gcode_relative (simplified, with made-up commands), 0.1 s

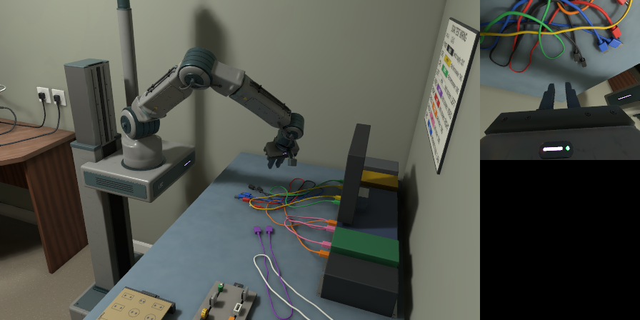R 530 141 109, -34 40 -85, -76 -65 -1, 21. Base. Camera 838 -1073 710, -31 85 -43, 93 36 3

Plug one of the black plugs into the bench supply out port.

G91 G1 X-11.0 Y-4.4 Z-3.8 A0.0 B-0.1 C6.4 S20.7
